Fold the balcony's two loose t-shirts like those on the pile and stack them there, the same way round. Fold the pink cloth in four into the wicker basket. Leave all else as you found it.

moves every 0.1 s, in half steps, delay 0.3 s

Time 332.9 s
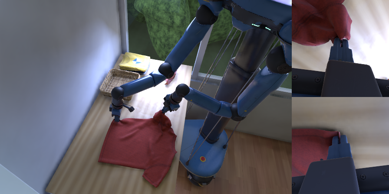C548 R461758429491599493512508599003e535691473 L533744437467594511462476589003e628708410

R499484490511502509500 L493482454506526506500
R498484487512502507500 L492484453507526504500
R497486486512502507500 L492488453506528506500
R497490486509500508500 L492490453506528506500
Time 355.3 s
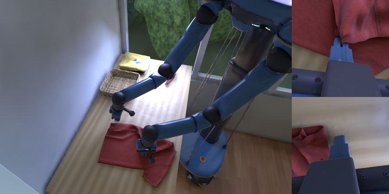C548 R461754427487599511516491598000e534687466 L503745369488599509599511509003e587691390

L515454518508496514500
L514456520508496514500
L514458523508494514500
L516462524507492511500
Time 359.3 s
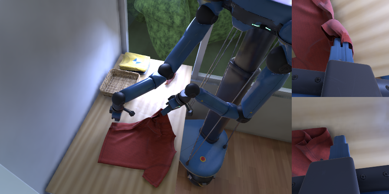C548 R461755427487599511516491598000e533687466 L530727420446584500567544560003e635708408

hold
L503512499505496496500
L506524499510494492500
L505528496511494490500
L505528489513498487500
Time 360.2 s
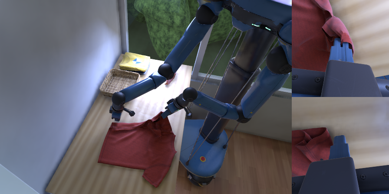C548 R461754427487599511516491598000e533687466 L531733419452588505568533565003e634708408

L492510453506510490500
L494512456506508490500
L493514458504508490500
L495516459504508490500
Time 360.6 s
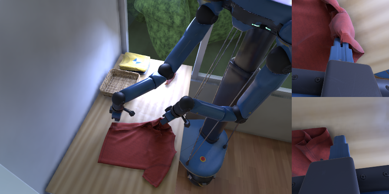C548 R461754427487599511516491598000e533687466 L529736409460591514575524562003e628708407

L495518459505508489500
L494518461504510490500
L496516469504508493500
L497512477503504495500
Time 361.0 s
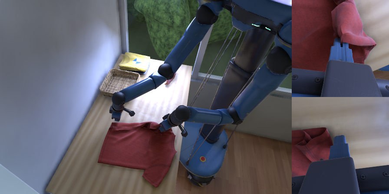C548 R461754427487599511516491598000e533687466 L528739400468593520580515558003e622707404

hold
hold
hold
L500500500
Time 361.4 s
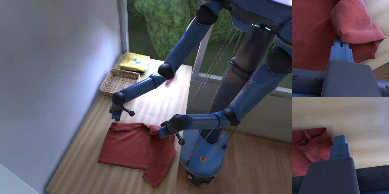C548 R461755427487599511516491598000e533687466 L526743392475594525584508553003e616706401

hold
hold
L500502496501502498500
L500506488502504497500
L500512481505506496500
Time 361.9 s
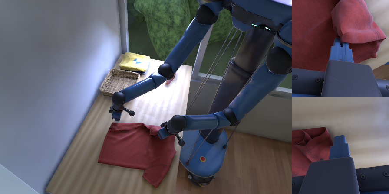C548 R461754427487599511516491598000e533687466 L526743392475594525584509553003e616706401

L499516476506508494500
L500516474505506496500
L500518477505506496500
L499518478505506496500
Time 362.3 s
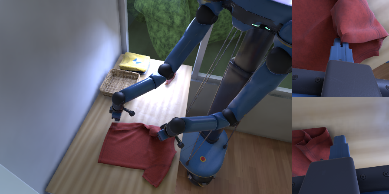C548 R461754427487599511516491598000e533687466 L526745390477594527586506551003e614705400

L499518478505504496500
L501516484504504498500
L500512488504502498500
L501506494
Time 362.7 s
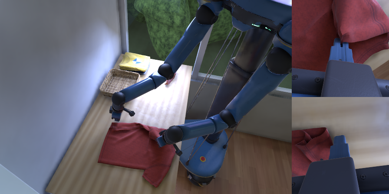C548 R461754427487599511516491598000e533687466 L526749385482593532588501547003e610703396

L501502498
hold
hold
hold
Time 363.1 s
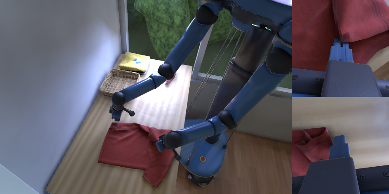C548 R461755427487599511516491598000e533687466 L526752382484592535589498546003e608702394

L499500497
L501500494
L502502489501498498500
L503504488502496497500
L504504486
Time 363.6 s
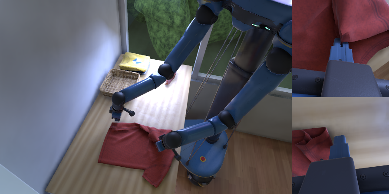C548 R461755427487599511516491598000e533687466 L526752382484592535589498546003e608702394

L504502486503496499500
L504502490
L501502494501498498500
L502500497
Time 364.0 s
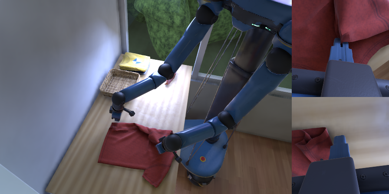C548 R461755427487599511516491598000e533687466 L527753379485592536588496548003e607702393

hold
hold
hold
L500500500500500500510
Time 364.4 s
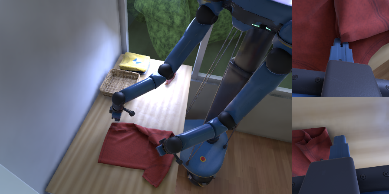C548 R461754427487599511516491598000e533687466 L527753377485592536587495549003e607702392

L500500500500500500507
hold
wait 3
L500500500500500500507
hold
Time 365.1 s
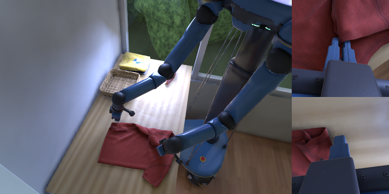C548 R461755427487599511516491598000e533687466 L527753377485592536587495549009e607702392

hold
hold
hold
hold
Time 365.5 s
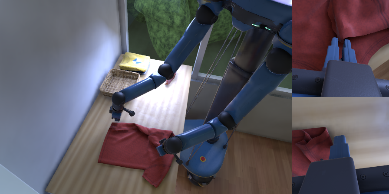C548 R461755427487599511516491598000e533687466 L527753377485592536587495549016e607702392

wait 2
R500486500 L506486494
R501470503 L509472489500500500503
R501454506 L507458485498498499500
R501444510500500500510 L501448484497496498507
R492438516 L484444488491490495500
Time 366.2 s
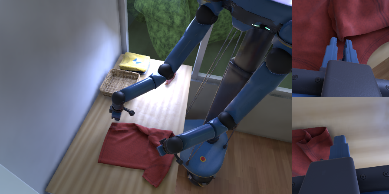C548 R461751427487599511516491598000e534688467 L528750376485592536587495549016e607702392

R484442523501500498516 L468446495488484493503
R479450527501502498500 L460452501486484492500
R478458529502504501515 L459462505486488492500
R481466528502504501500 L459468513491490492500
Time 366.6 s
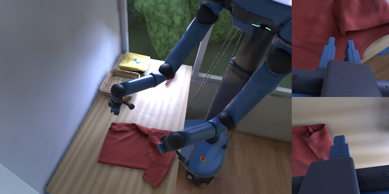C548 R459739431487599511516491598003e533688468 L525739373485594529583496556026e603700391

R483470527503506499503 L462470516493492493500
R483472527504508500500 L463470522493494493500
R482472526504510500500 L462472531494494494503
R482476526504510500500 L462474535495494492500
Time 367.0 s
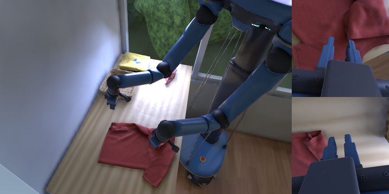C548 R455731436488599512519491598021e531687469 L517732375489597521578495562026e596697391

R482478526503508499505 L462478540494494491500
R481480528503508499500 L462480547493494493500
R481484528504510500500 L463482552494496494500
R483488527503508502500 L463486557494496494500
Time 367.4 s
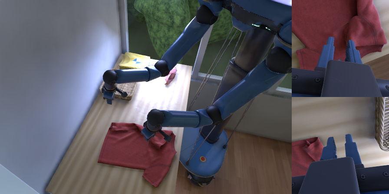C548 R451725443489598516526488596026e527684470 L507725383494599515574494567029e585690394

R483488527502508501504 L462490559494494494500
R486492522503506499500 L469492551496494495500
R491498515503504499500 L478496540498496496500
R495500509 L489500522
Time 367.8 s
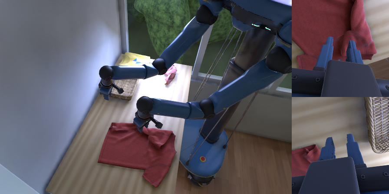C548 R447723448489598518532486594030e524682471 L500723394498599511572494569029e578686398

hold
hold
hold
hold
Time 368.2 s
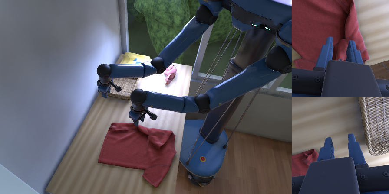C548 R445722451490597520534485593030e522681472 L495722401500600509570493571029e573681402

hold
R504500486500498500500
R507502469497496501503
R510506452496492500500
R514510443494488499500
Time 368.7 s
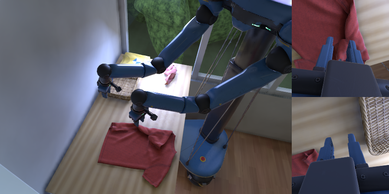C548 R445722451490597520534484593030e522681472 L496722401500600510570493571029e573681402

R515512441492486498500
R514516443493486496505
R516518444494488499500
R517520445494488499500
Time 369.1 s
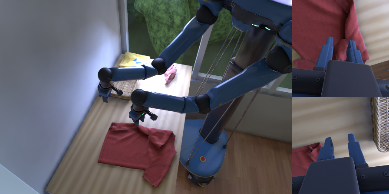C548 R447723441489598517528487595030e523680469 L496722401500600510570493571029e573681402

R515522448494488499500 L502498501
R514522450492488498503
R518526452493486496500
R518532452495486497503
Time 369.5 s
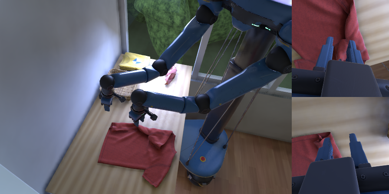C548 R451728429490599511519491598035e524679464 L496722401500600510570493571029e573681402

R517538457495488497500
R516538458495490497500
R513532468496490500500
R510524480496492500500
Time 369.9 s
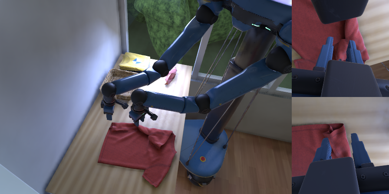C548 R454735417492600505507495600041e525676459 L496722401500600510570493571029e573681402

R506514490
hold
hold
hold
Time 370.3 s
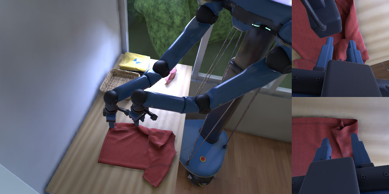C548 R457741411493600502501498600041e525675457 L496722401500600510570493571029e573681402

R502506501
R503514499
R504524498501502498500
R504530498499502497500
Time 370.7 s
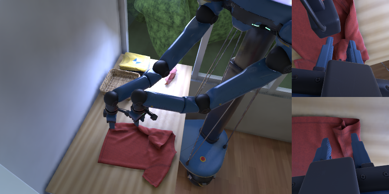C548 R457742410493600502501498600041e525675457 L496722401500600510570493571029e573681402

R503532499
R502534501
R501534498
R501532498500502500500
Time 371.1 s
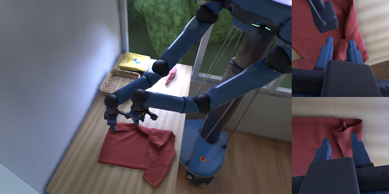C548 R458749410494600502502499600041e524673456 L496722401500600510570493571029e573681402

R498524499
R500516500e467438477
Re475450483
R502500501 L500500500
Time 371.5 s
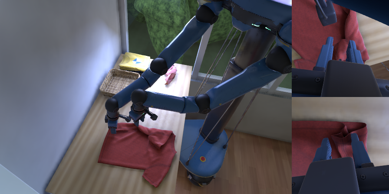C548 R458755410495600502503498600041e521668454 L496722401500600510570493571029e573681402

hold
hold
R500500500498500499492
Re507520507
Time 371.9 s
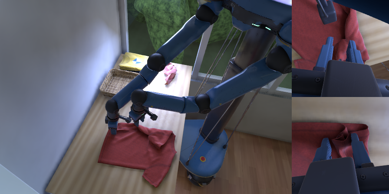C548 R458757410495600502503498600041e517659451 L496722401500600510570493571029e573681402

Re514530508
R503498499
hold
hold
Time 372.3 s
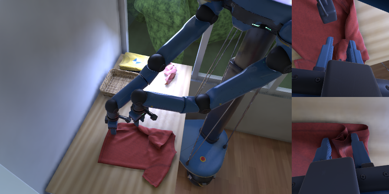C548 R458757410495600501503499600033e518662452 L496722401500600510570493571029e573681402

hold
R500500500500500500492
Re483460485
Re480454483
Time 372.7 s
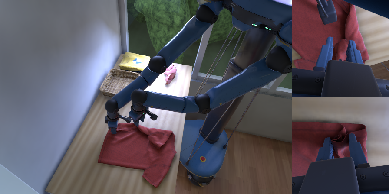C548 R458757410495600501503499600033e519664453 L496722401500600510570493571029e573681402

hold
hold
R500498500
R500498500500500500494
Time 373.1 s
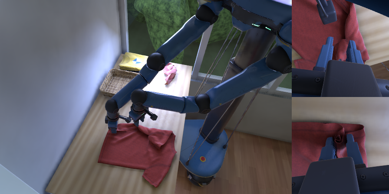C548 R458757410495600501503499600025e516658451 L496722401500600510570493571029e573681402

R501498498e510522506
Re514530508
hold
hold
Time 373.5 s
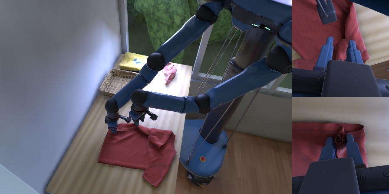C548 R458757410495600501503499600025e517660451 L496722401500600510570493571029e573681402

hold
R500500500500500500493
hold
Re494488494
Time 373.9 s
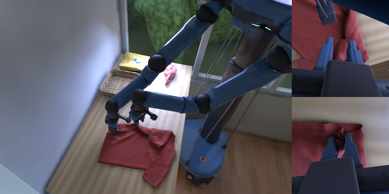C548 R458757410495600501503499600019e518661452 L496722401500600510570493571029e573681402

hold
hold
hold
R501498498500500500495
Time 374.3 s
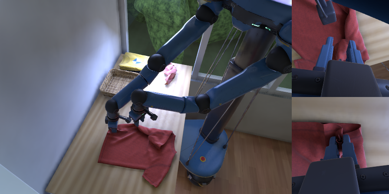C548 R458757410495600501503499600012e517660451 L496722401500600510570493571029e573681402

Re507514504
hold
R502500501500500500504
hold
hold
